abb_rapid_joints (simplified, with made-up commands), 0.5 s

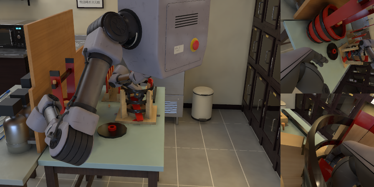R joints 38 3 31 -31 -81 133, 554 -411 83, 19 -5 -98, -54 -84 -6, 39, tips 15 20 124, 23 74 125, 5 74 125, -11 40 61, -27 37 55. L joints -28 40 128 90 -60 55, 278 163 252, -30 -95 -8, -72 17 67, 96, tips 15 12 123, 26 -105 124, 5 -106 125, -16 -106 122, -40 -102 103. Torso joints 675. Base. Camera -648 813 795, 64 -68 -37, -73 -69 0
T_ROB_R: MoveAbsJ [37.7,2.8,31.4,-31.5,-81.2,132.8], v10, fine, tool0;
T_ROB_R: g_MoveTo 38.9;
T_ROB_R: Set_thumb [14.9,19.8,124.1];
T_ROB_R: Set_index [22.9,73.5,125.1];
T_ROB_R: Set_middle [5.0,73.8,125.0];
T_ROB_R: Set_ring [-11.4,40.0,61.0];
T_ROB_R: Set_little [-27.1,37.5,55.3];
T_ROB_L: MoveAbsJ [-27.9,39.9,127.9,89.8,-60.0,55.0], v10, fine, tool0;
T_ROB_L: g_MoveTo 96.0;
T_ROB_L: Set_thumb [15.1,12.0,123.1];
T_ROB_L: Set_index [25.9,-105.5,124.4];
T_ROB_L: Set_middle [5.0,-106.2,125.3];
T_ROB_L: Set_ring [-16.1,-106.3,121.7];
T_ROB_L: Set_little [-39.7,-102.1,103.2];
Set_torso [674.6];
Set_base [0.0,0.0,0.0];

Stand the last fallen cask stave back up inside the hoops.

T_ROB_R: MoveAbsJ [34.1,2.6,38.8,-32.3,-82.4,132.9], v60, fine, tool0;
T_ROB_R: g_MoveTo 24.0;
T_ROB_R: Set_thumb [17.9,47.6,116.2];
T_ROB_R: Set_index [21.9,58.2,121.4];
T_ROB_R: Set_middle [5.0,58.3,120.2];
T_ROB_R: Set_ring [-11.4,41.0,57.4];
T_ROB_R: Set_little [-27.1,38.5,52.6];
T_ROB_L: Set_thumb [15.0,12.0,123.1];
T_ROB_L: Set_index [25.9,-105.4,124.4];
Set_base [0.1,-0.1,0.0];
